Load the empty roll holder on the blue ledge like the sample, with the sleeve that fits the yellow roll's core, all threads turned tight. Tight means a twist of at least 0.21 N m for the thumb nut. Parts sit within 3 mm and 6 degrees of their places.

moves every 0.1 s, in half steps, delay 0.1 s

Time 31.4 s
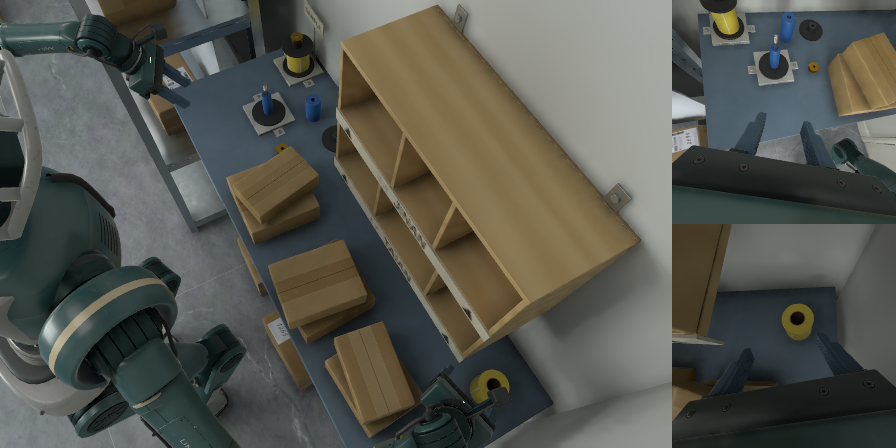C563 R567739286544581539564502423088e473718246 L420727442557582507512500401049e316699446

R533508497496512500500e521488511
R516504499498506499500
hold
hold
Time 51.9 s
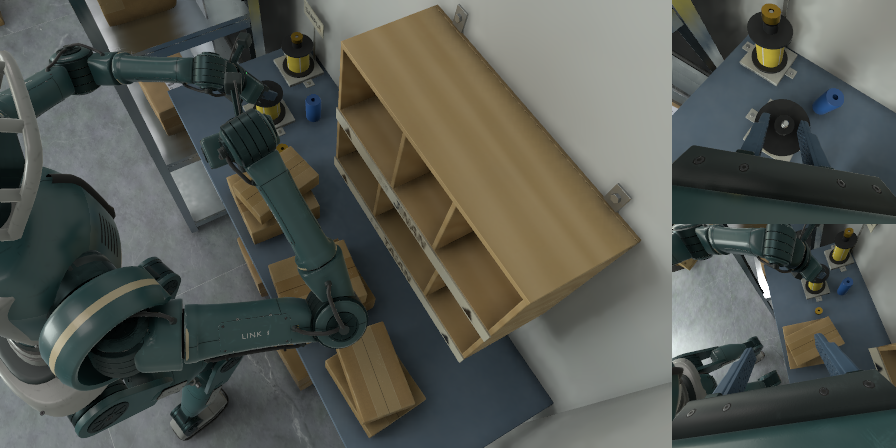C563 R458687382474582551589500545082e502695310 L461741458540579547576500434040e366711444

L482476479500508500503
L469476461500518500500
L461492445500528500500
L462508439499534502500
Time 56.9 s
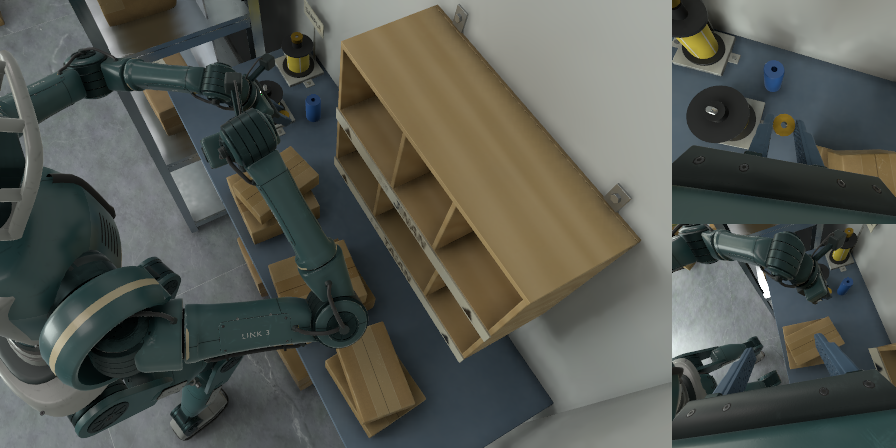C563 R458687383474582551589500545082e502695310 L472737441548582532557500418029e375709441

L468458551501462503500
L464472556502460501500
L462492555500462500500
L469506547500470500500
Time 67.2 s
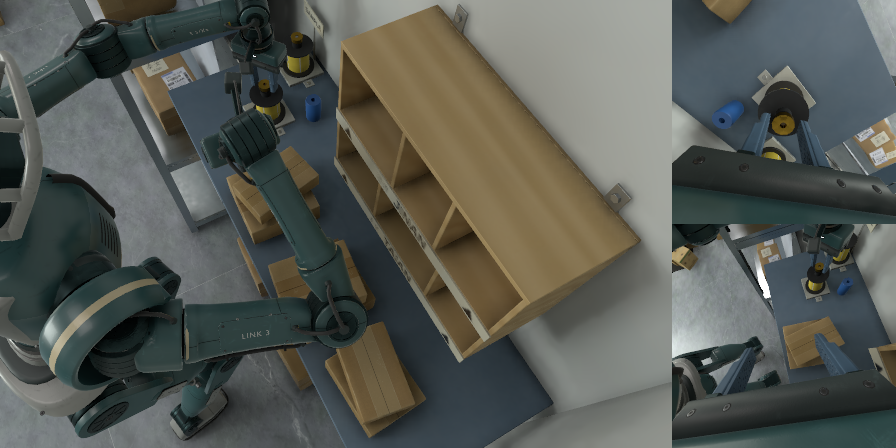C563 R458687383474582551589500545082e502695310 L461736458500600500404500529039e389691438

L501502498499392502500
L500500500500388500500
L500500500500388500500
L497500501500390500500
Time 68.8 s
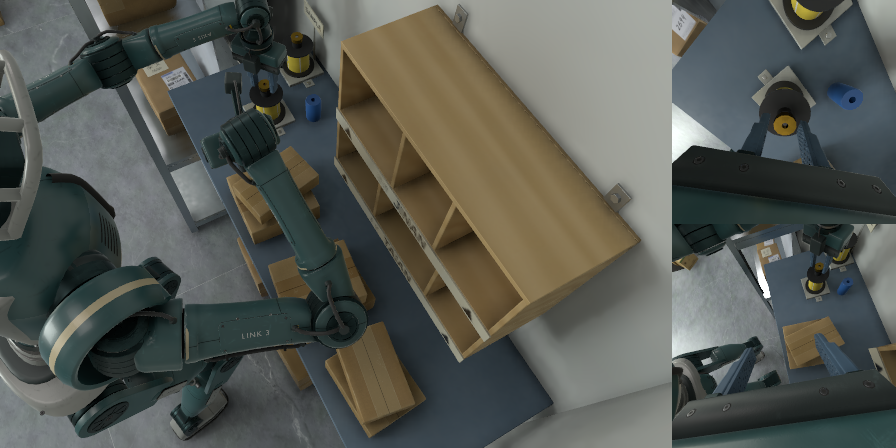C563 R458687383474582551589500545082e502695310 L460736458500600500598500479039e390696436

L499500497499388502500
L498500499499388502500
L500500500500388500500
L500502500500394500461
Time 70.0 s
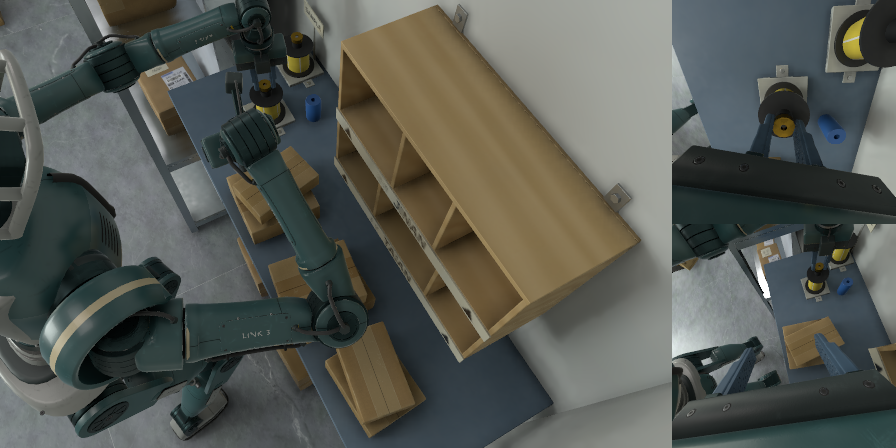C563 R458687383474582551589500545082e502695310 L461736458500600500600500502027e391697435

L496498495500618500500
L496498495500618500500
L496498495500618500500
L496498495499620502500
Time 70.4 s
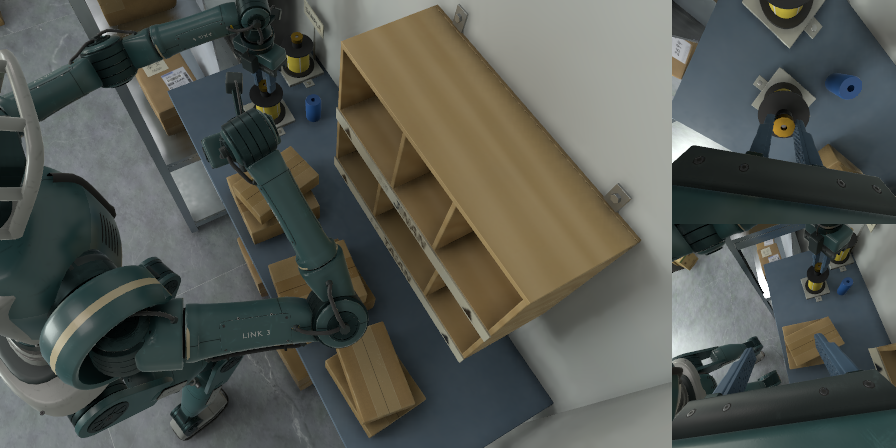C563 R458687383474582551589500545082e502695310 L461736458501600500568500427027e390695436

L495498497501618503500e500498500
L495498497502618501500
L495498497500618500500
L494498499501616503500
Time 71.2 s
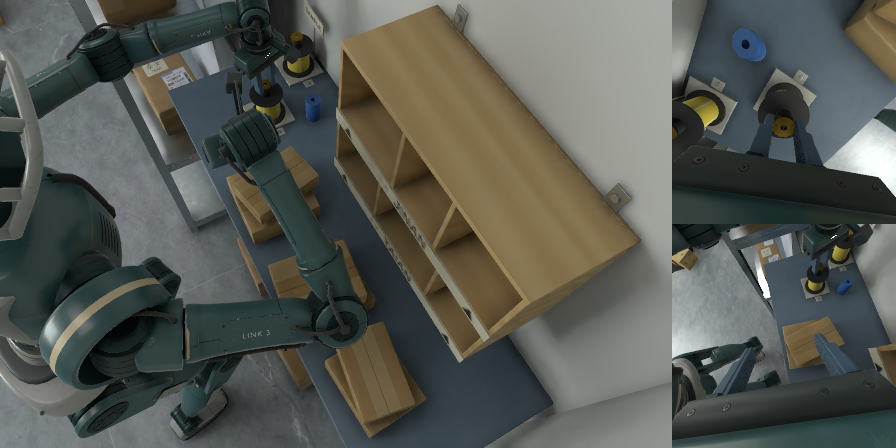C563 R458687383474582551589500545082e502694310 L461737458501600500427501432027e389693437

L496498500502618501500
L496498500500616500500
L497498501500618500500
L497498501500610500500
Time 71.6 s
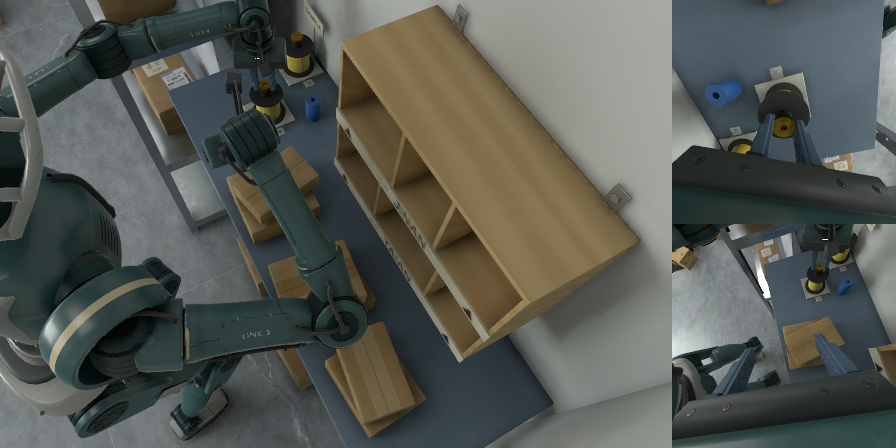C563 R458687383474582551589500545082e502695310 L461737458500600500402500519027e389691438

L497498501500572500500
L497498501500528500500
hold
hold
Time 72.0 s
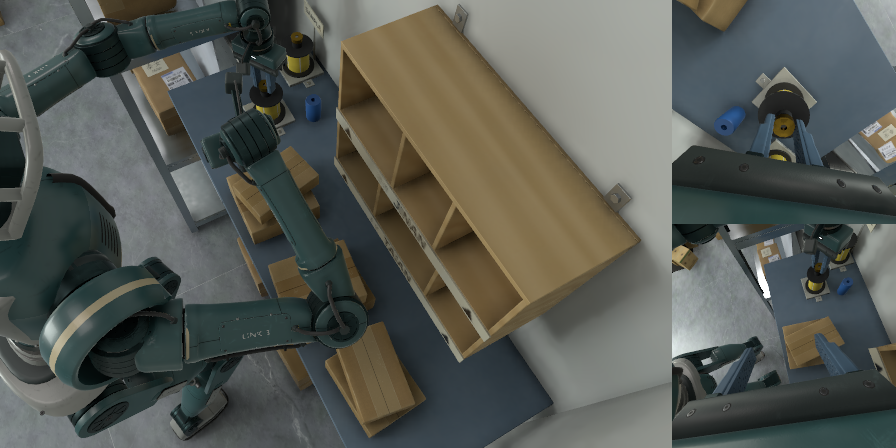C563 R458687383474582551589500545082e502695310 L461737458500600499413500549027e389690438

L497498501500494500511
L497498501500482500500
L499498502500446500500e501508498
L500500500500410500500
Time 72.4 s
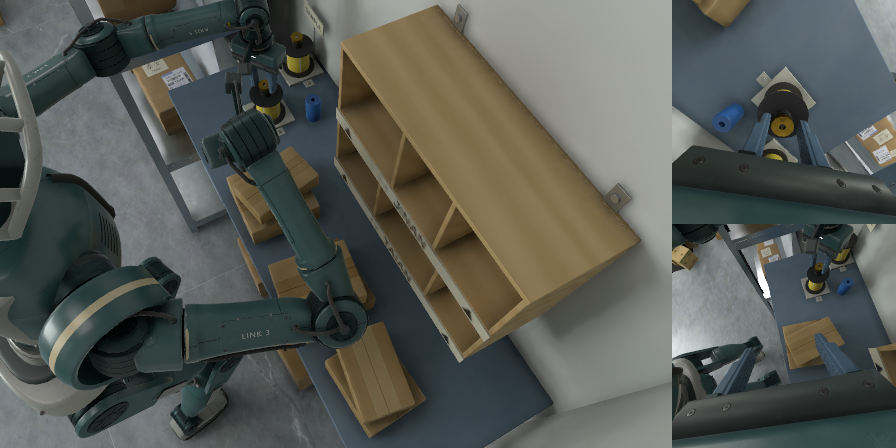C563 R458687383474582551589500545082e502694310 L460736458500600500408500540038e388690438

L501502498500392500500
L500500500500390500500
L500500500499390502500
L500500500499388502500
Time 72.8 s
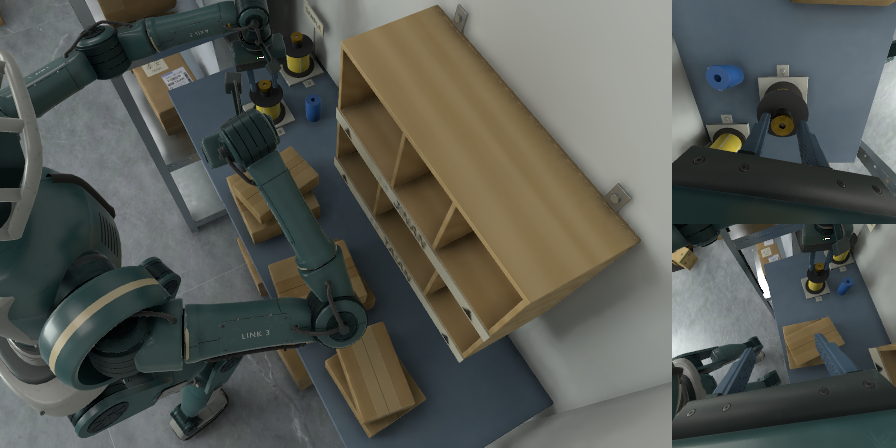C563 R458687383474582551589500545082e502695310 L460736458500600500406500465038e389692438

L500500500500388500500
L500500500500388500500e500514496
L500500500500388500500
L500502500500388500500
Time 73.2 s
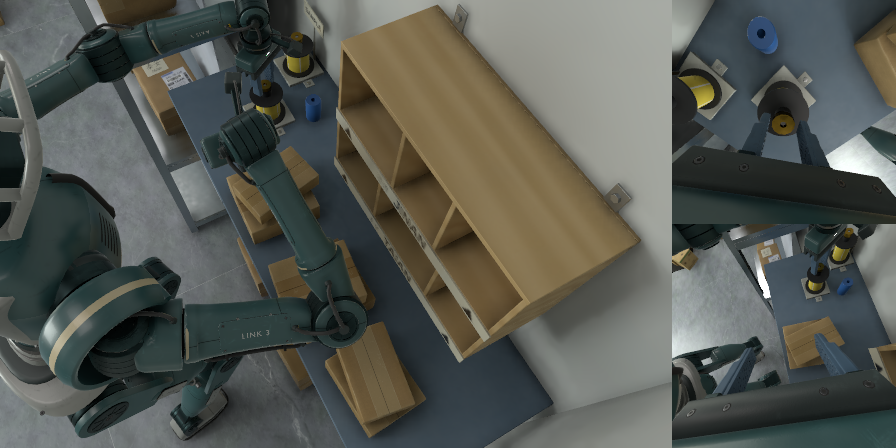C563 R458687383474582551589500545082e502694310 L460736458500600500471500404038e389694437

L500500500500388500500
L500500500500388500500
L500500500499388502500
L500500500499388502500
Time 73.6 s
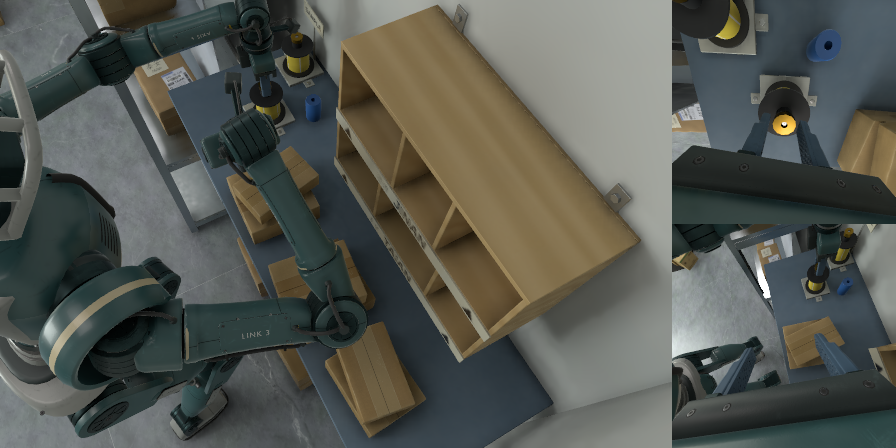C563 R458687383474582551589500545082e502695310 L460736458500600500550500413038e390695436

L501500498500388500500
L500500500500388500500
L500502500500388500500e503512495
L500502500499388502500
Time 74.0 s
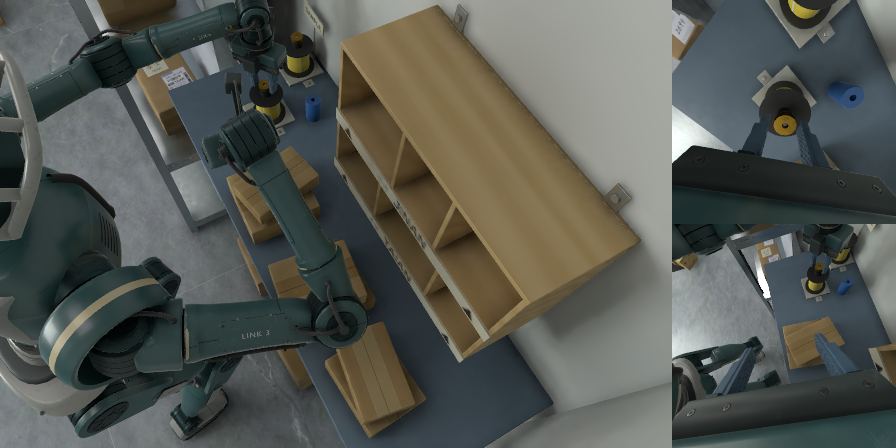C563 R458687382474582551589500545082e502695310 L460736458500600500594500467038e390696436

L498500499499388502500
L500498500500388500500
L500500500500388500500e504514493
L500502500499394502462
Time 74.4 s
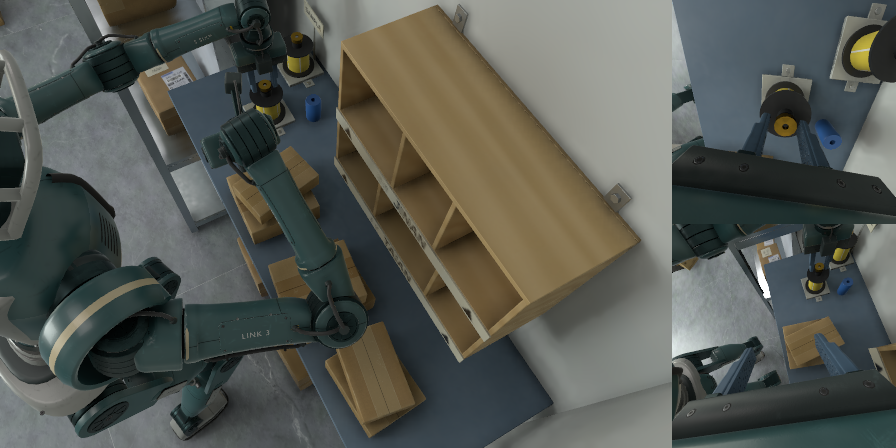C563 R458687383474582551589500545082e502694310 L460736458500600500589500546038e391698435

L500502500499428502500
hold
L496500498500534500500
L496500498500586500500
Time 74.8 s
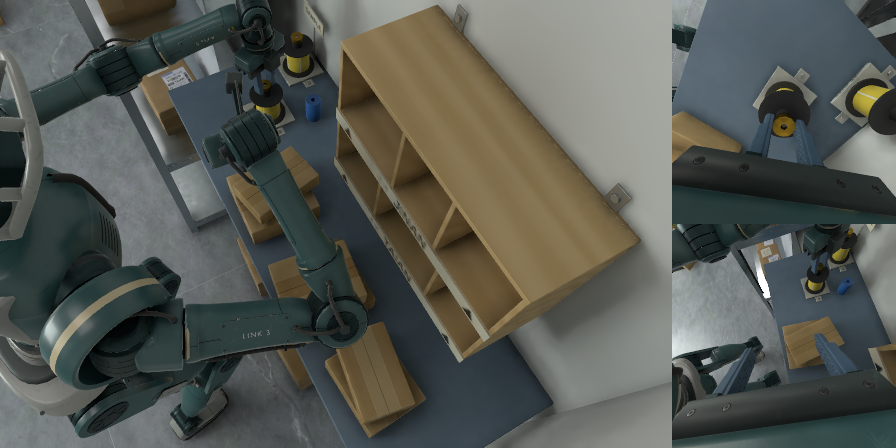C563 R458687383474582551589500545082e502695310 L461737458500600500569500572029e392699434

L496500498500612500500
L496498498500618500500
L496498498502620501500
L496498498502620501500
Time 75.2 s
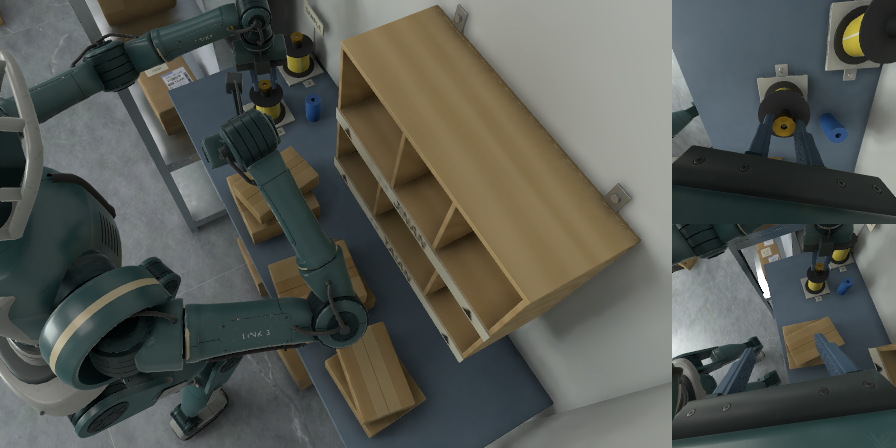C563 R458687383474582551589500545082e502695310 L461737458500600500599500510028e391697435

L496498498500618500500e498496504
L497498501500616500500
L497498501500618500500
L497498501500618500500
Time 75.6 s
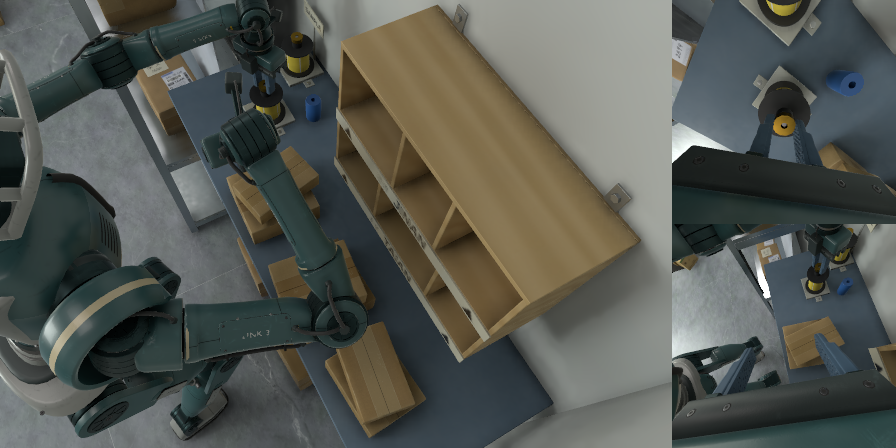C563 R458687383474582551589500545082e502694310 L461737458500600500574500432027e390696436

L498498499500616500500
L500498500500616500500
L500498500500616500500
L498498499500616500500
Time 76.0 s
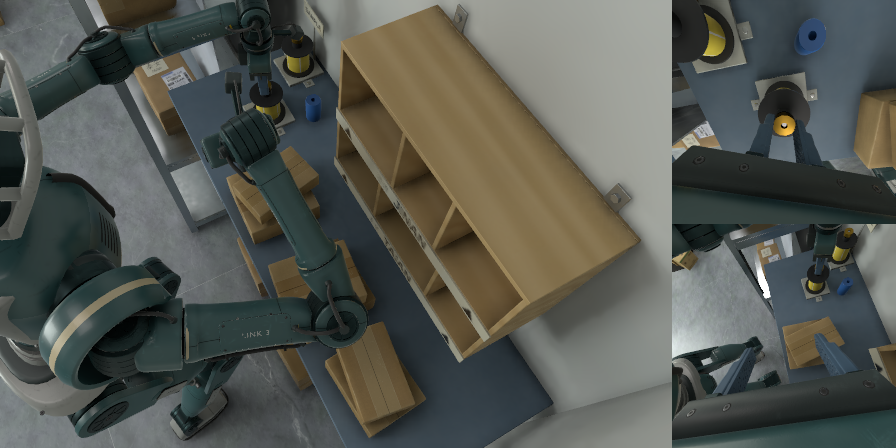C563 R458687383474582551589500545082e502694310 L461737458500600500499500400027e390694437

L498498499500616500500
L499498497500616500500
L499498497501614498500e498500504
L499498497501616498500
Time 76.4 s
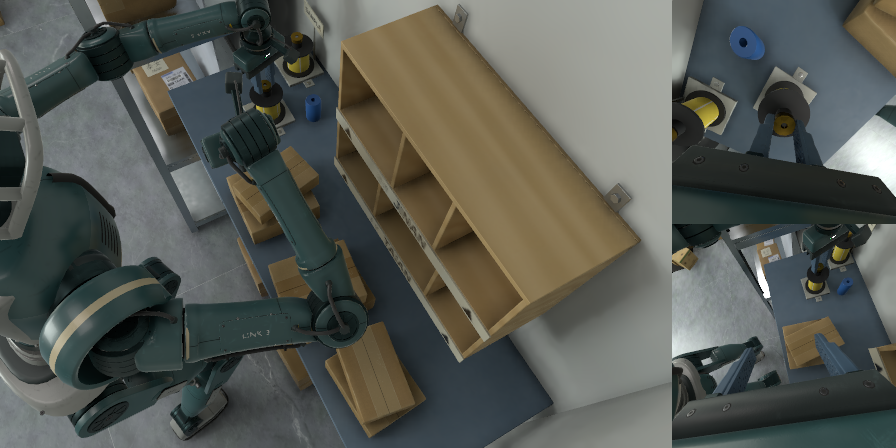C563 R458687383474582551589500545082e502695310 L461737458500600500419500442027e389692437

L499498497500618500500
L497498496500616500500
L497498496500616500500
L497498496500608500500
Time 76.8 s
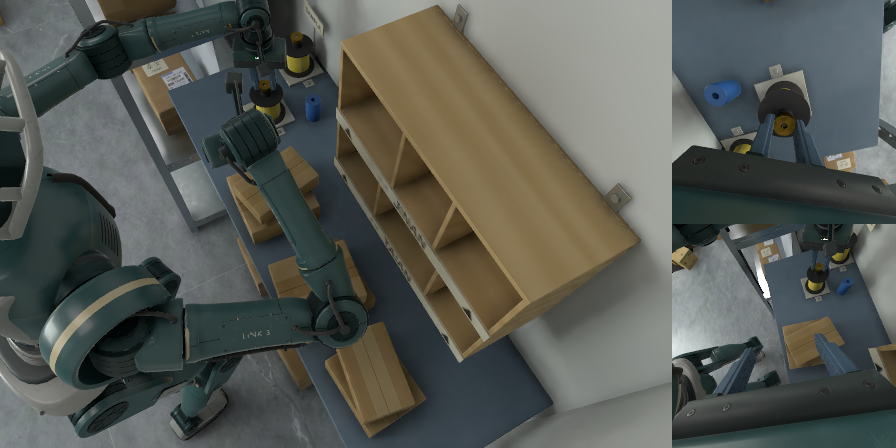C563 R458687383474582551589500545082e502694310 L461737458501600500403500523027e389691438

L497498496499568502500
L496498495499528502500
hold
hold
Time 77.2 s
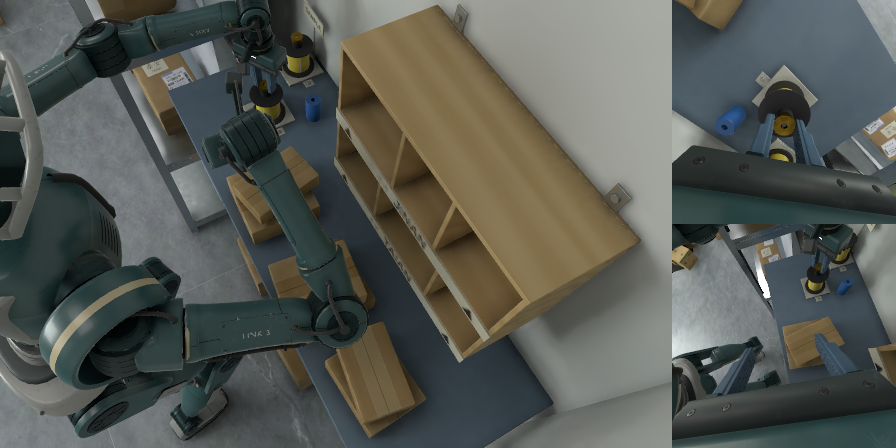C563 R458687383474582551589500545082e502694310 L461737458501600500414500551027e389690438

L496498495499494502511
L496498495499482502500
L496498498500444500500
L499500502500408500500
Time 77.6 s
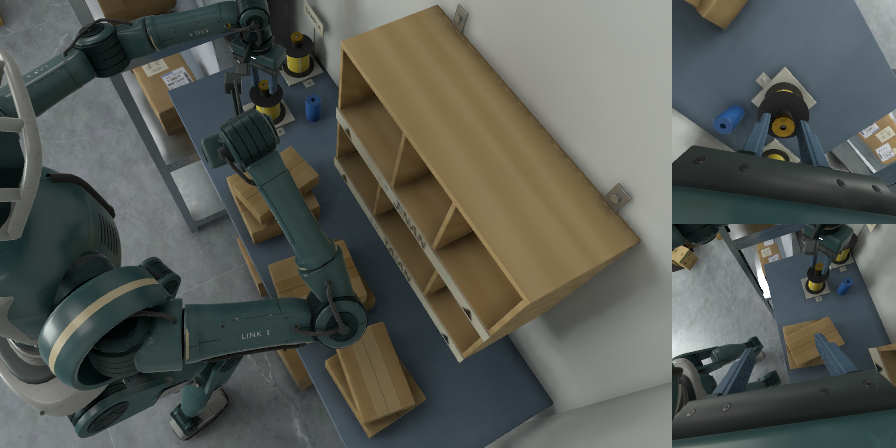C563 R458687382474582551589500545082e502694310 L460737458500600500406500535038e388690438

L500500500497390501500e505512496
L501500498497388501500
L500502500500388500500
L499500502500388500500
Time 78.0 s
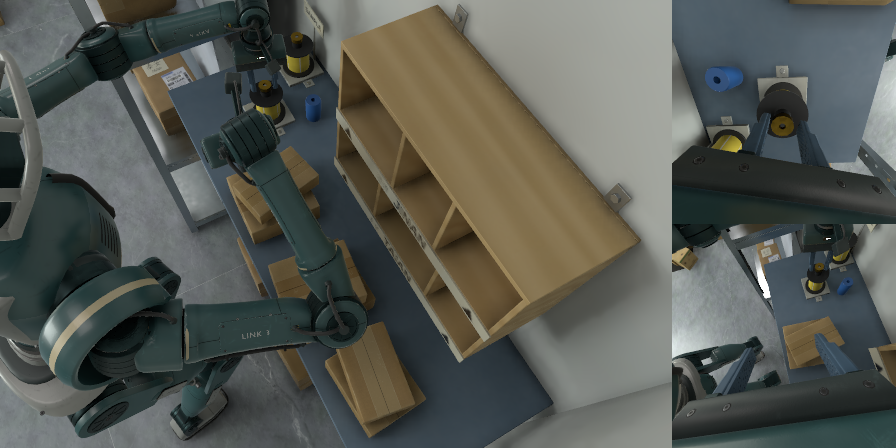C563 R458687382474582551589500545082e502695310 L460737458500600500410500457038e389692438

L499500502500386500500
L500500500499386502500
L501500498499388502500
L500500500500388500500
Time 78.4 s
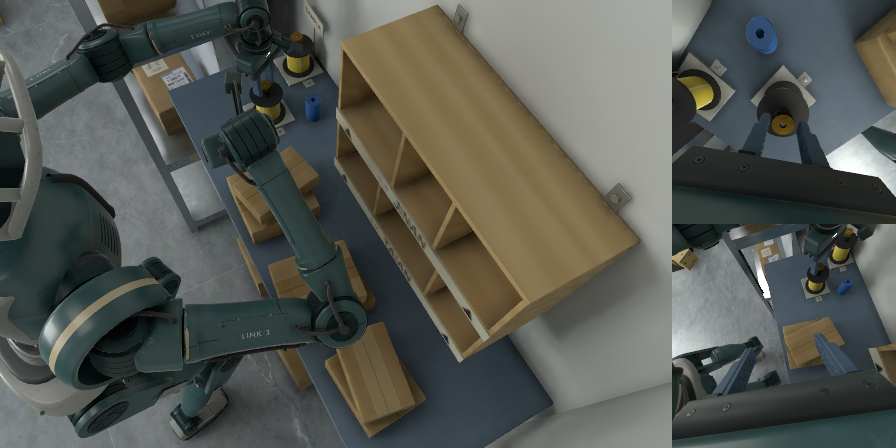C563 R458687383474582551589500545082e502695310 L460737458500600500470500405038e389693437

L500500500500388500500
L500500500500386500500e503514495
L500500500500388500500
L500502500499388502500
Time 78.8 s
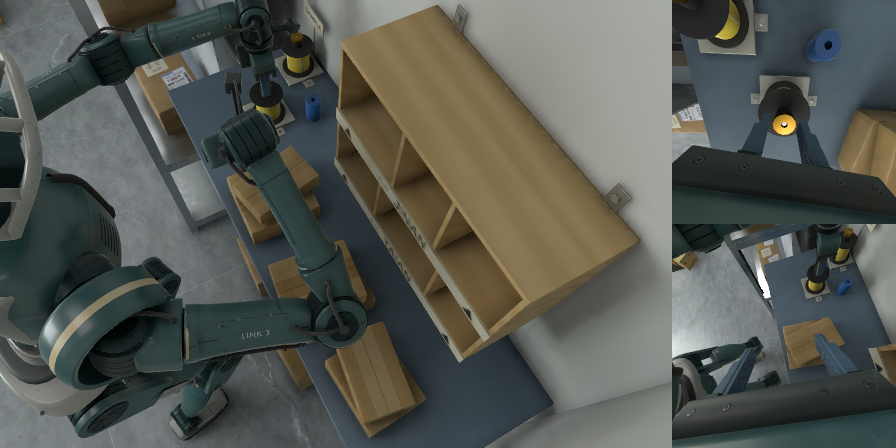C563 R458687383474582551589500545082e502695310 L460737458500600500540500409038e390695437

L500500500499388502500
L501502498499386502500
L500500500500386500500
L500500500502388501500
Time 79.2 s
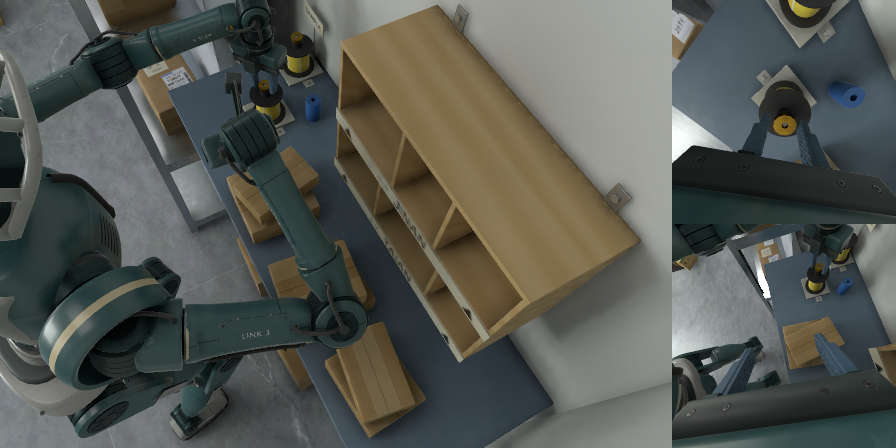C563 R458687383474582551589500545082e502695310 L461737458500600500597500477038e391697435

L500500500500388500500
L500500500500386500500e506514492
L498500499499386502500
L499502497499394502462
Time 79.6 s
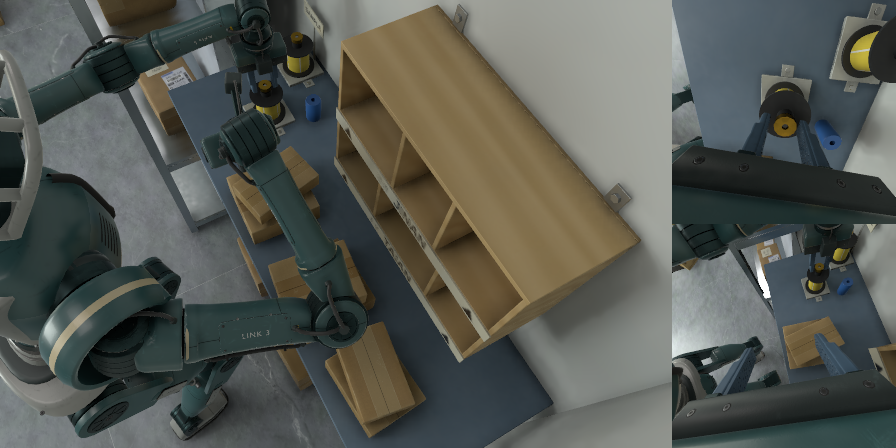C563 R458687383474582551589500545082e502695310 L460737458500600500589500546038e391698435

L500500500500428500500
hold
L496500500499534502500
L496500500499586502500
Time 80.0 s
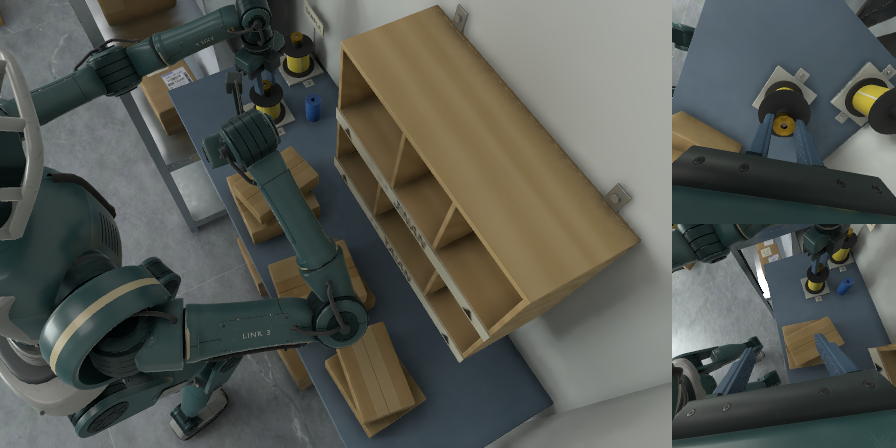C563 R458687383474582551589500545082e502695310 L461737458501600500564499577029e392700434

L496500500500612500500
L496500500500616500500
L496500500502618501500
L496500500502618501500
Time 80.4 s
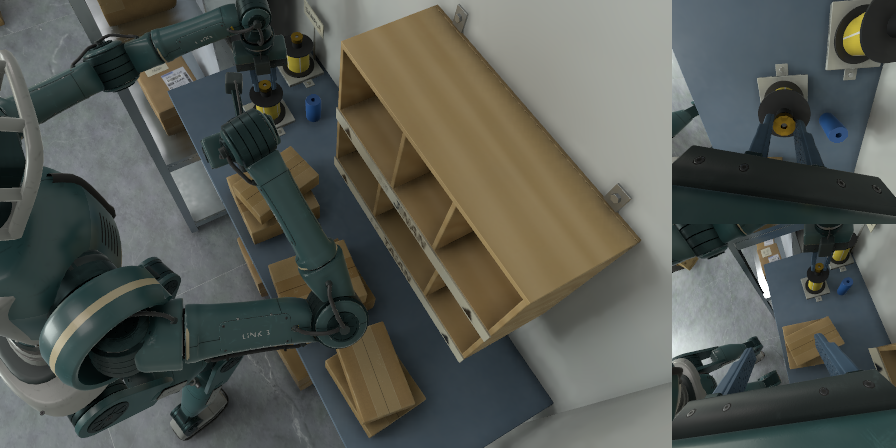C563 R458687383474582551589500545082e502695310 L461737458500600500600500500028e391697435

L496500500500616500500
L497500501500618500500e498496504
L497500501500620500500
L497500501500620500500
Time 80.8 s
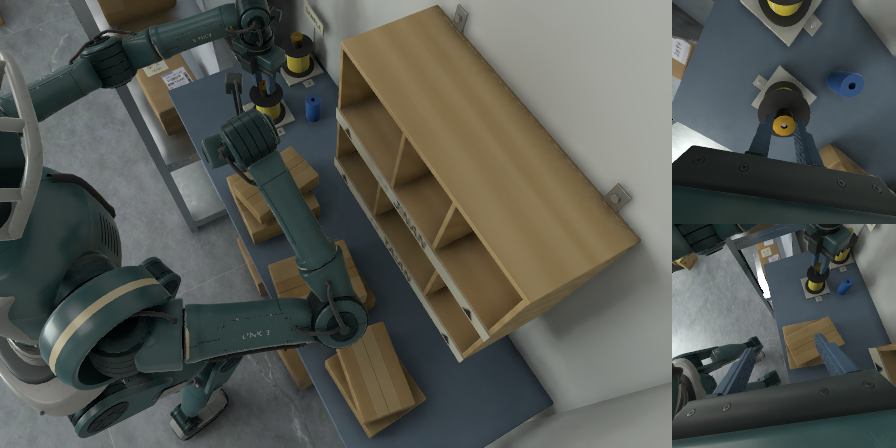C563 R458687382474582551589500545082e502695310 L461737458500600500566500425028e390696436

L498500499500616500500
L498500499500616500500
L498500499500618500500
L498500499500618500500
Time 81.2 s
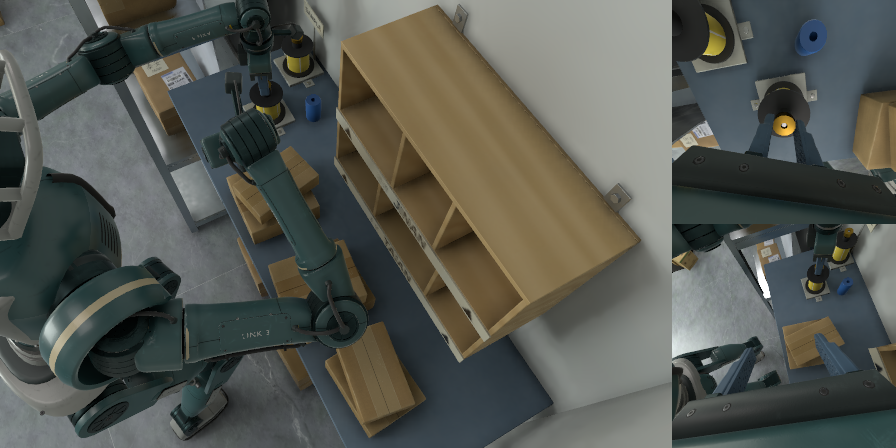C563 R458687383474582551589500545082e502695310 L461737458500600500489500401028e389694437

L498500499500616500500
L499500497500616500500
L499500497500618500500
L499500497500618500500
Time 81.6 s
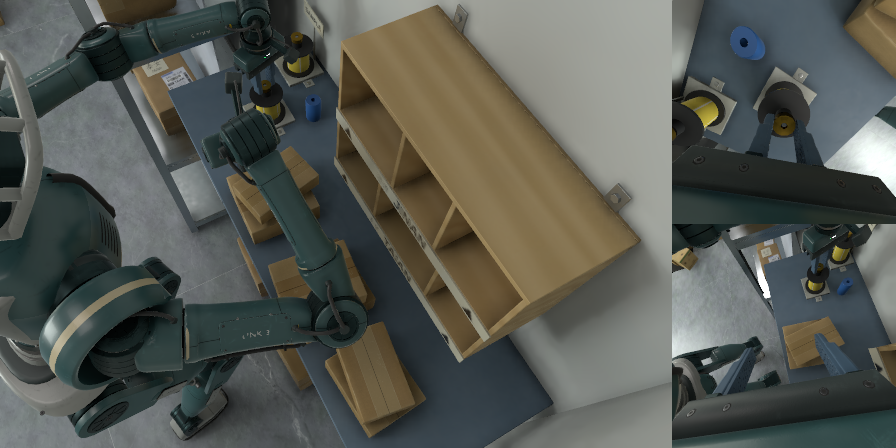C563 R458687383474582551589500545082e502695310 L461737458500600500426500433028e389692437

L499500497500616500500e497498501
L498498499500616500500
L498498499500616500500
L498498499500610500500
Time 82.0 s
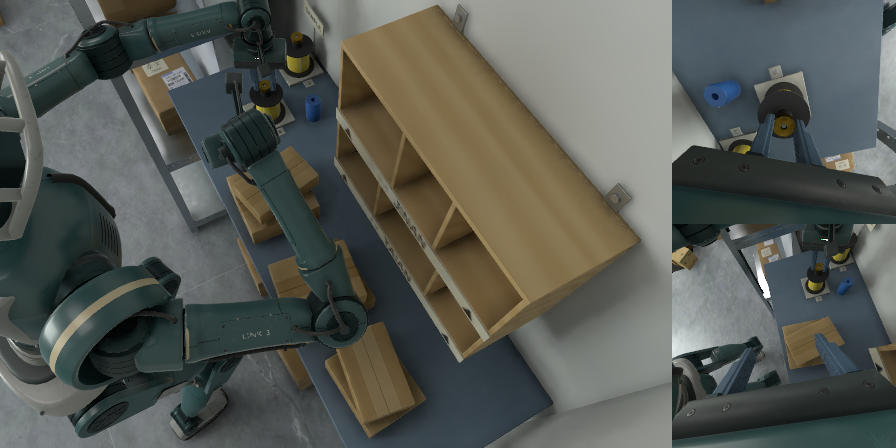C563 R458687383474582551589500545082e502695310 L461737458500600500401500511027e389691438

L498498499500572500500
hold
hold
hold
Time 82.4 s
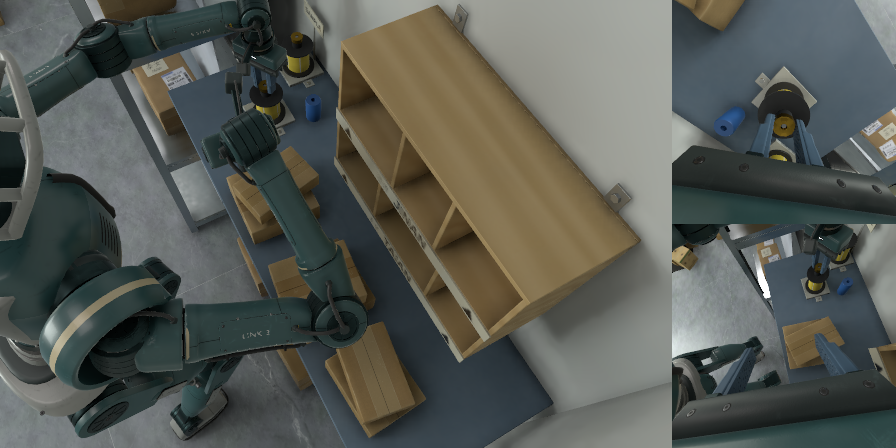C563 R458687383474582551589500545082e502695310 L461737458500600500413500550027e389690438

L498498499500496500511
L498498499500484500500
L498498499500450500500
L498500499500414500500
L500502500500396500500
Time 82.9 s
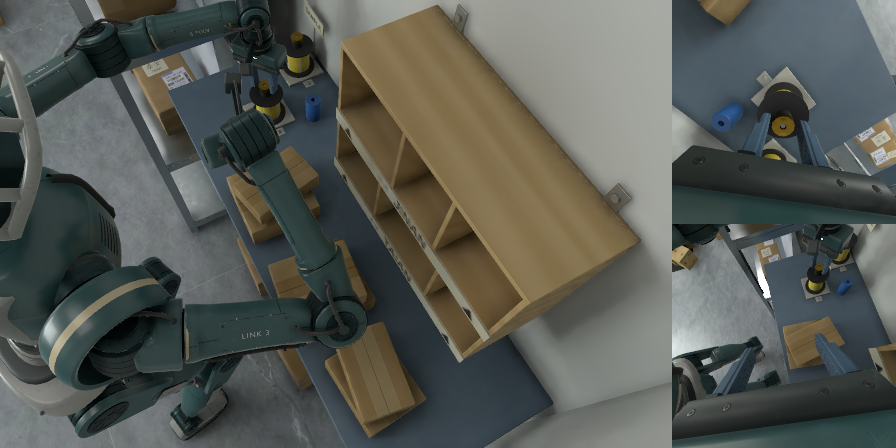C563 R458687383474582551589500545082e502695310 L460737458500600500404500527038e389690438

L500500500500394500500e502514496
L500500500500394500500
L500502500500394500500
L500500500500394500500
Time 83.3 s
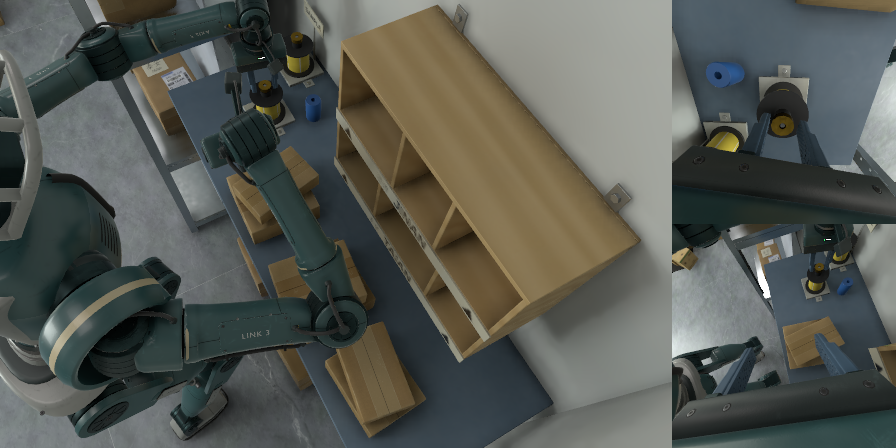C563 R458687383474582551589500545082e502695310 L460737458500600500408500461038e389692437

L500500500500394500500
L500500500500394500500
L500500500500392500500
L500500500500394500500
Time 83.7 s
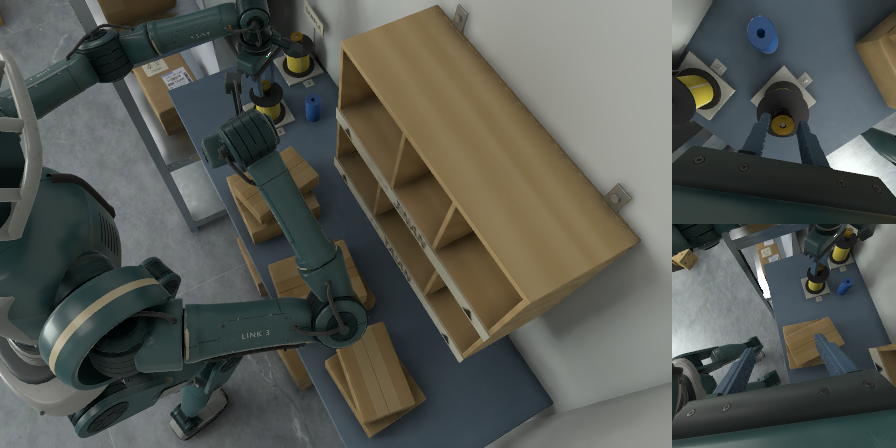C563 R458687383474582551589500545082e502695310 L460737458500600500461500408038e389693437

L500500500500394500500
L500502500500394500500
L500500500500394500500e506512494
L500500500497394501500
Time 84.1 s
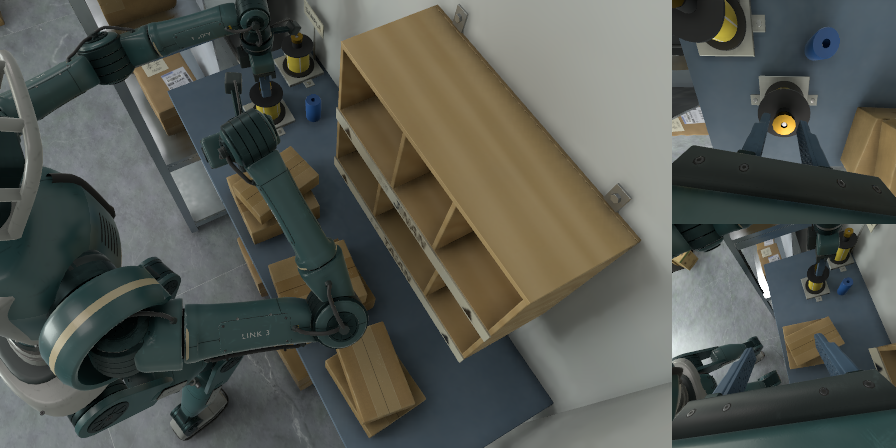C563 R458687383474582551589500545082e502694310 L460737458500600501546501411038e390695436

L500500500498394499500
L500502500500392500500
L500500500499394502500
L500500500499394502500
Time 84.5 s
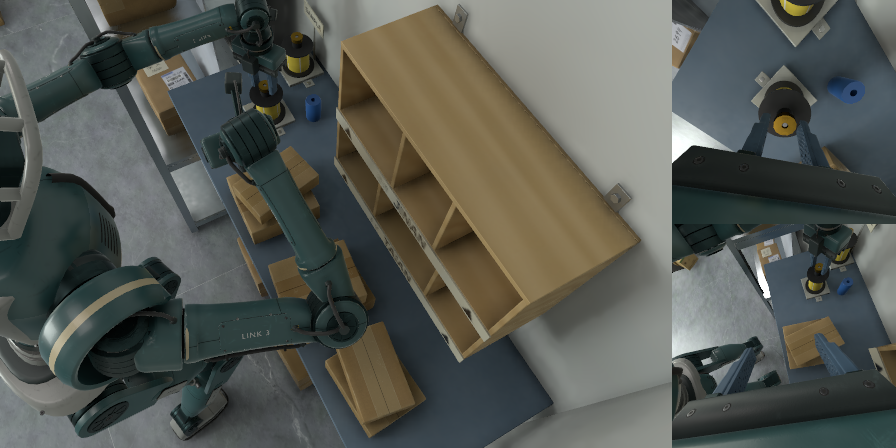C563 R458687383474582551589500545082e502694310 L460737458500600500595500468038e390697435

L500500500499392502500
L500500500500394500500
L498500499500400500462e506516494
L498500499502432501500
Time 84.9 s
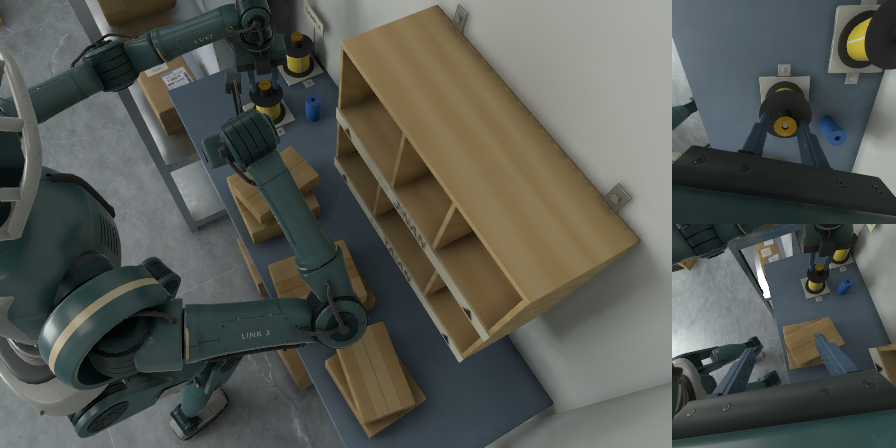C563 R458687383474582551589500545082e502694310 L461737458500600500594500535038e391698435

hold
L496502498499534502500
L496502498499586502500
L496502498499614502500
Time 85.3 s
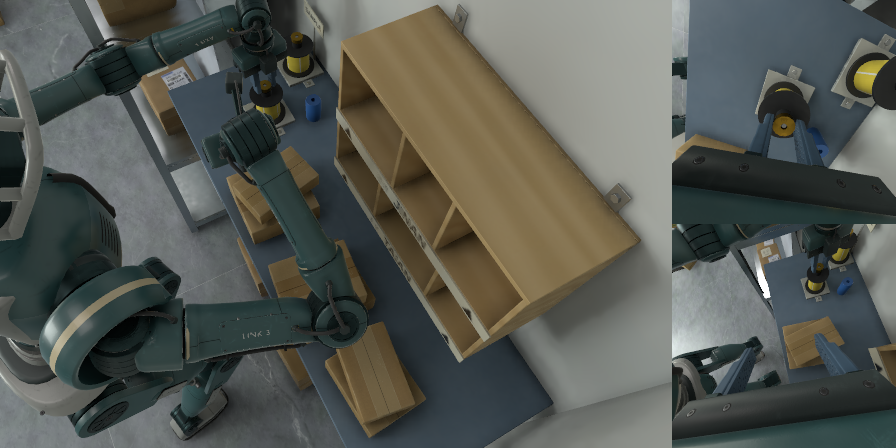C563 R458687383474582551589500545082e502695310 L461737458500600501584499554029e392699434

L496502498499620502500
L496500498500618500500
L496500498500616500500
L496500498500618500500
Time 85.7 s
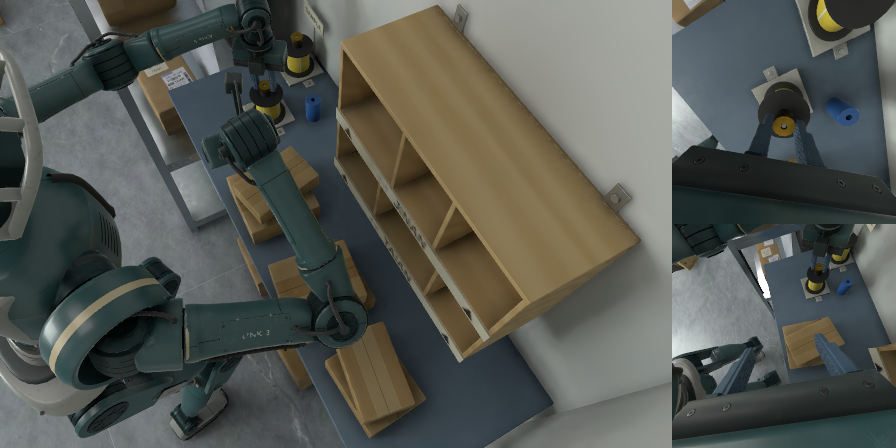C563 R458687383474582551589500545082e502695310 L461737458501600500594500465029e390696436

L497500501500618500500
L497500501500618500500
L498500499500616500500
L500500500500616500500
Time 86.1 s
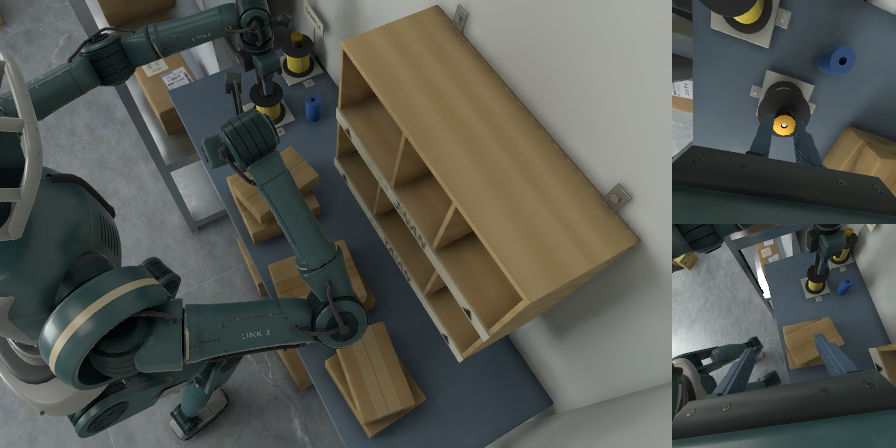C563 R458687383474582551589500545082e502695310 L461737458500600500546500411027e390695437

L500500500500618500500e500496500
L498500499500618500500
L499500497501616498500
L499500497501616498500
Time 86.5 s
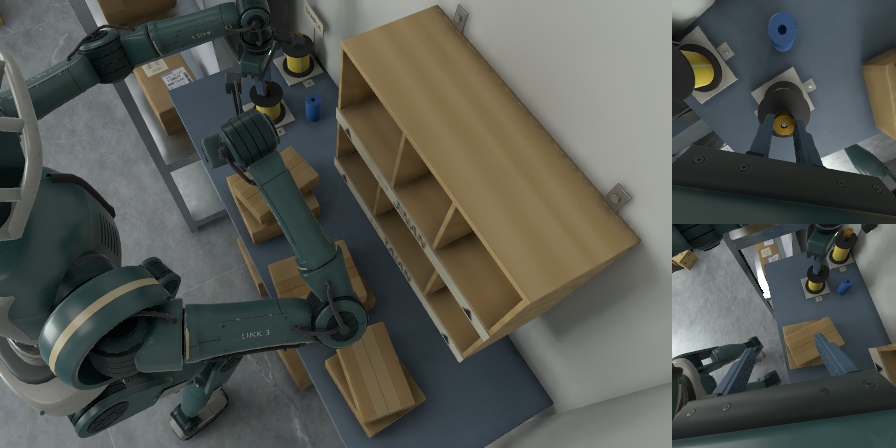C563 R458687383474582551589500545082e502695310 L461737458500600500455500411027e389693437

L499500497500616500500
L499500497500616500500
L499500497500614500500
L497500496500614500500
